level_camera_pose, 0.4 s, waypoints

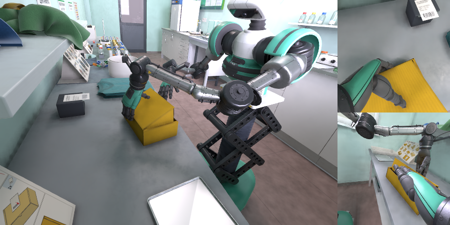R 58 379 785, 30 87 -39, -33 -29 -90, 29, tips 56 104 75, 27 143 97, 5 153 102, -15 145 98, -40 121 87. L -113 360 667, 29 75 59, 71 -58 40, 96, tips 15 12 123, 21 -104 125, 4 -108 125, -12 -109 121, -28 -104 102. Base. Camera 1244, 3 50 87, 100 -7 0
R515595446530587461467471410029t500500500i500500500m500500500r500500500l500500500 L472590417529575559571442540096t500500500i500500500m500500500r500500500l500500500 B500500500

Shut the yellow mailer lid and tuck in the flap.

R514596446530587461467472410029t500500501r495501499l497502497 L472590417528576559572443540096i500498500m501505501r500506502
